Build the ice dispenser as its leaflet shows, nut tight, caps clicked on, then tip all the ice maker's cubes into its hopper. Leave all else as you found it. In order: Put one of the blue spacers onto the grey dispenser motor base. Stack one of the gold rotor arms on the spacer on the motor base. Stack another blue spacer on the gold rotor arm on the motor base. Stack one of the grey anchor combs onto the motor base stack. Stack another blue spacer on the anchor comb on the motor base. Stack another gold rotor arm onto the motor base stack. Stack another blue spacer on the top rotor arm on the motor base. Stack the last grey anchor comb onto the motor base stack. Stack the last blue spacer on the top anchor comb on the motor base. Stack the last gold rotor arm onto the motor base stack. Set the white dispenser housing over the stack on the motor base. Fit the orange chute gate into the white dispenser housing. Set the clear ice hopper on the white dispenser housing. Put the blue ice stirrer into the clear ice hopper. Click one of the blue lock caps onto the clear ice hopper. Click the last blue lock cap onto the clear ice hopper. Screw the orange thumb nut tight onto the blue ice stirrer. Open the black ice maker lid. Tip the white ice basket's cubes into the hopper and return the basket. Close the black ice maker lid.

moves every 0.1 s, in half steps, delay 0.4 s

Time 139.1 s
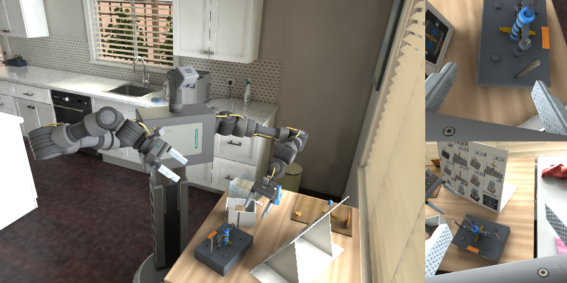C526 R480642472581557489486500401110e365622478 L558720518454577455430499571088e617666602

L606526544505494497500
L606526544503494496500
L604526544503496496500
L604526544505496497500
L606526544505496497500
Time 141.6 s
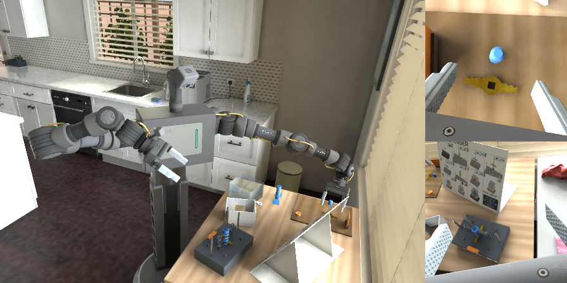C526 R480642472581557489486500401110e365622478 L666747564470587460419500559088e616668593

L502552502e486550500
L500534500e490536500
L500518500
L500506500
hold
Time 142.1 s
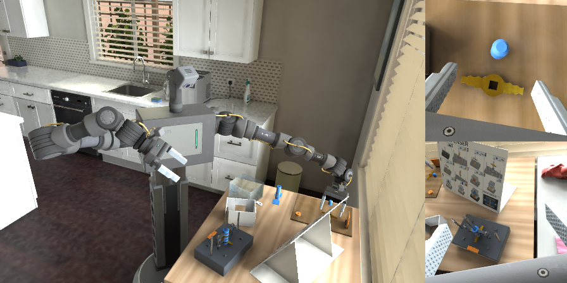C526 R480642472581558489486500401110e365622478 L666757564470587460420499559088e614676594

hold
L500502500500500500500
L500502500500500500486
hold
hold
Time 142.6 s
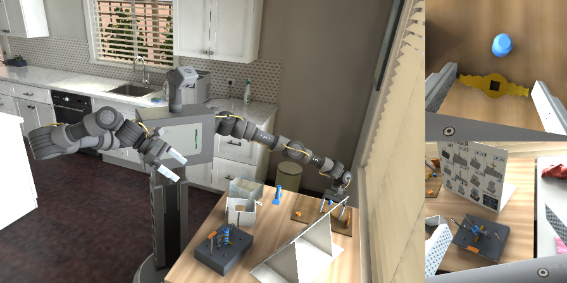C526 R479642472581557489486500401110e365622478 L666759564470587460419500559088e613679594

hold
hold
hold
L493492495500500500494e512464512
L480472488
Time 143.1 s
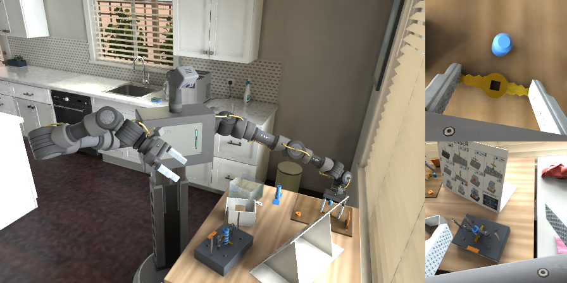C526 R480642472581557489486500401110e365622478 L666759564470587460419500559079e614679594

L466452484
L449442479
L428440471
L415440465500502500500
L409442462
L409444460
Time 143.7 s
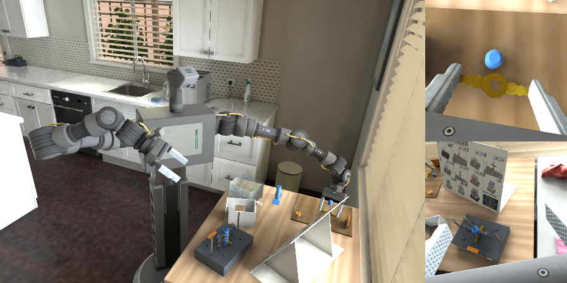C526 R480642472581558489486500401110e365622478 L661753561471587459419500559079e617667600

L410446458500502502500
L412446459
L410446458
L410446458
L411446461
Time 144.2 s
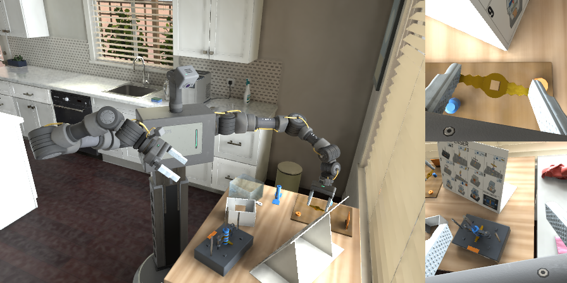C526 R480642472581558489486500401110e365622478 L640739552471587460420501559079e618653620

L411446461
L411446461
L412446459
L412446459
L411448461e502478466
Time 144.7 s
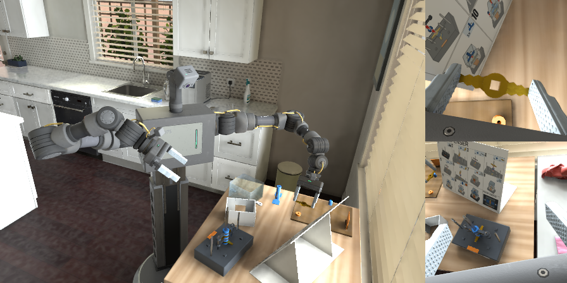C526 R480642472581558489486500401110e365622478 L618725542471587460420501560079e617650627

L413448461500502500500
L414446459
L411448461
L409452460
L406456458500502502500
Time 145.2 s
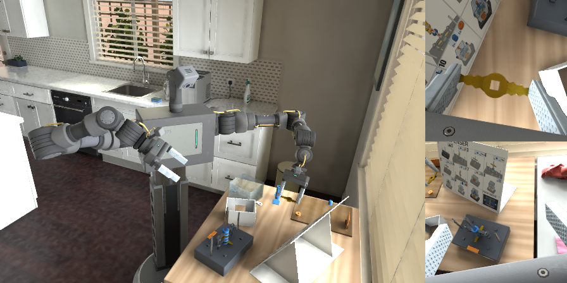C526 R480642472581558489486500401110e365622478 L595711532470587460420500560079e618647622

L404464455e492468415
L404474455e487466411
L402482455e482466406
L400492455
L400496455
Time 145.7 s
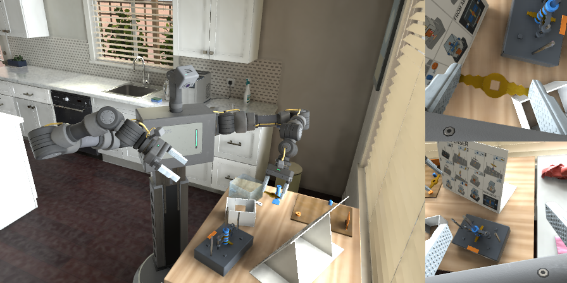C526 R480642472581558489486500401110e365622478 L570699520470587460421500561079e618639602

L398498456500502500500
L398498454
L400500455
L421500464e451482419
L458500483
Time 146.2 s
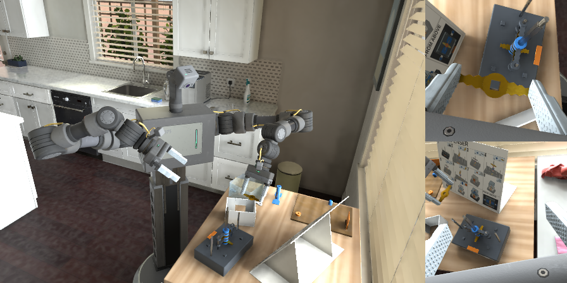C526 R480642472581558489486500401110e365622478 L544696508469587461421500561079e611632576

L490498496
hold
hold
hold
hold
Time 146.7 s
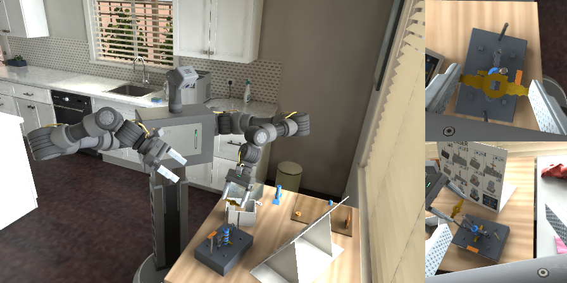C526 R479642471581557489486500401110e365622478 L528696501470587461421500562079e602629559

hold
L500500500
hold
hold
L500500500
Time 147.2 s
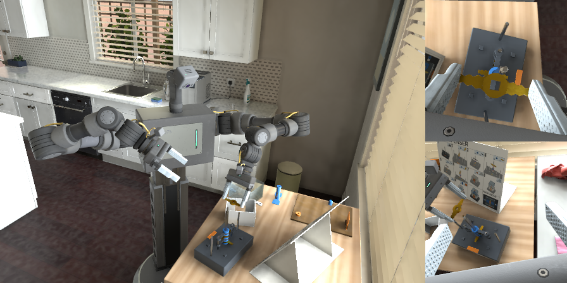C526 R480642472581557489486500401110e365622478 L529696501469587461421500562079e602629559

hold
L496500499
L485504493
L475508490
L472512487
L473514489
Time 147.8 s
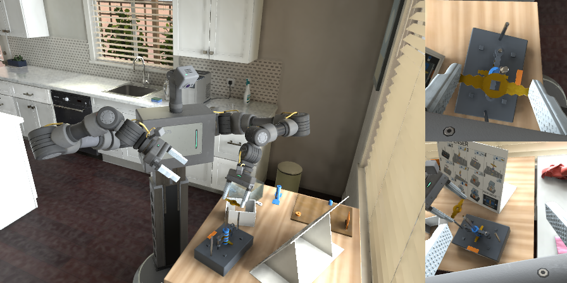C526 R480642472581558489486500401110e365622478 L529696501469587461421500562079e602629559

L483518493
L494518499
L502520502
L502522502
L500526500
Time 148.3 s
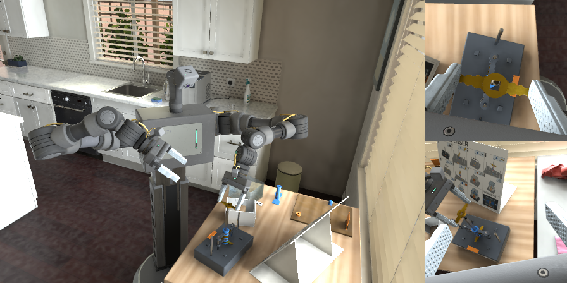C526 R480642472581558489486500401110e365622478 L523699499469587461421500562079e599630553

L498530498
L498544500
L500562500
L500574500
L498574500e501556494
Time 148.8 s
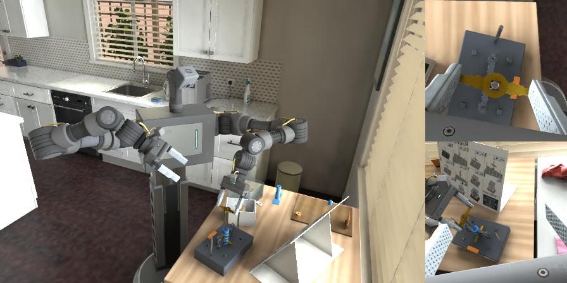C526 R480642472581558489486500401110e365622478 L523705499469587461421500562079e598635552

L498568502e501550496
L498560500e496542497
L500546500
L498526500
hold
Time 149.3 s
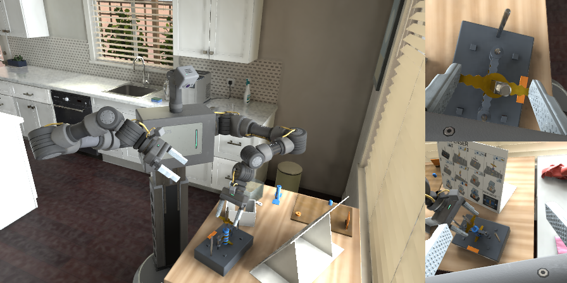C526 R480642472581558489486500401110e365622478 L523720499469587461421500562079e599646550

L498504500500500500510
L498502500500500500509
hold
hold
hold
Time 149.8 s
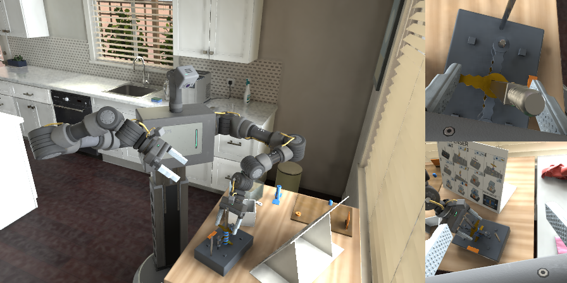C526 R480642472581558489486500401110e365622478 L523730499469587461421500562079e599654550

hold
hold
hold
hold
hold
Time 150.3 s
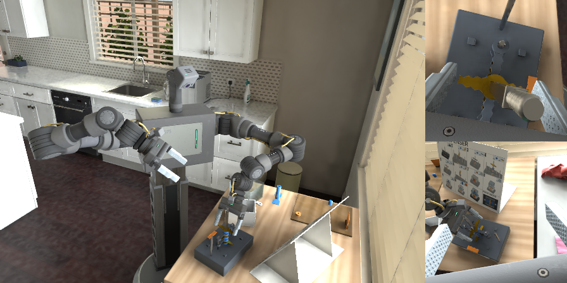C526 R480642472581558489486500401110e365622478 L523730498469587461421500562088e599654550

L502500502
hold
L502500502
hold
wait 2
L511470516500508500460
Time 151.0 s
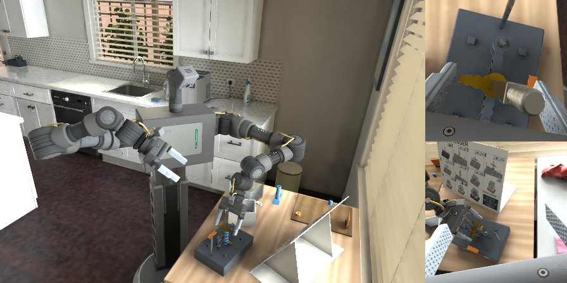C526 R480642472581558489486500401110e365622478 L523730499469587461421500562088e599654550

L521442534500516500460
L529444545500526500460
L530468552500534500460
L535482555500540500460
L539484559502540500467
L542486566502540500500
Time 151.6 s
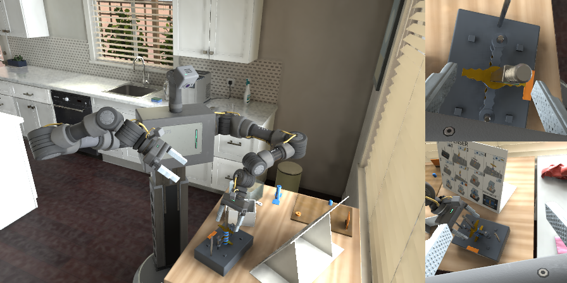C526 R480642471581557489486500401110e365622478 L525724502467587462424500565081e602650554

L541488568500540500500
L540494566500540500500e525490565
L540502564502540500500e519494556
L540516562502540500500e516500549
L540528562502542500500
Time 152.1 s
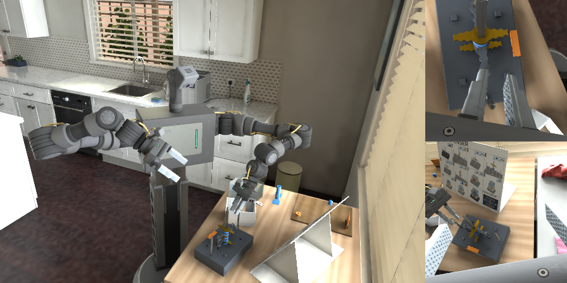C526 R480642472581558489486500401110e365622478 L534718516457587475449500586019e611647571

L537542559500542500500
L535554555500540500500
L534562552500540500500
L529560545500538500500
L517540529500524500500
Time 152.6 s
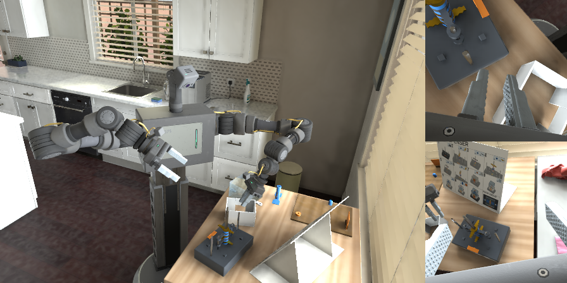C526 R480642472581557489486500401110e365622478 L544720533451587492483500599019e616646586

L506516511
hold
L500498500500500498500
hold
hold
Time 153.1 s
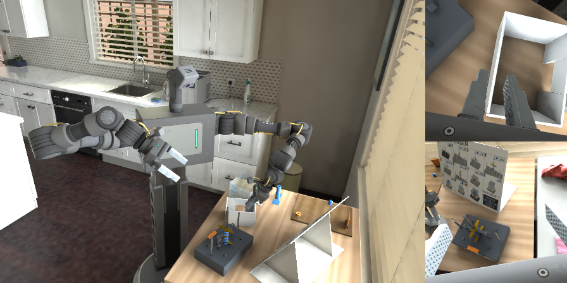C526 R480642472581558489486500401110e365622478 L552734545450586507514500599019e617652589

L504524499500496500500
L507548497500492500500
L506560499
L504552501
L500536500
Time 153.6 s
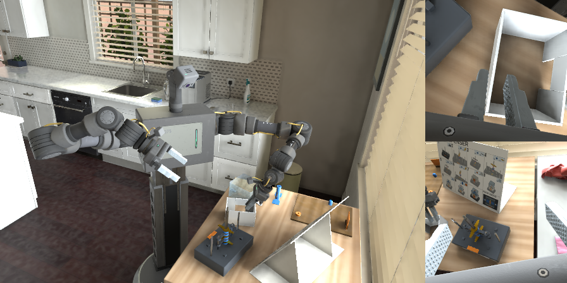C526 R480642472581557489486500401110e365622478 L552734545451587508515500599019e617652589

L498518500
hold
hold
hold
L502500500500500500480
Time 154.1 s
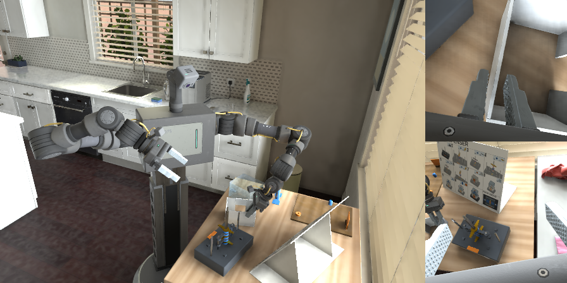C526 R480642472581558489486500401110e365622478 L553746544450587506512500599019e616659588

hold
L500500500
hold
L498474500500496500500
L500430500500492500500e509460518
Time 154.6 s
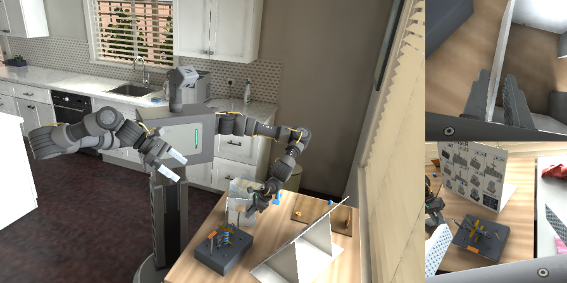C526 R480642472581558489486500401110e365622478 L553746544450587506512500599010e616659588

L498394498500488500500e511442528
L498382498500486500500
L495382491500486500500
L493388481502486500500
L489392468502478502500
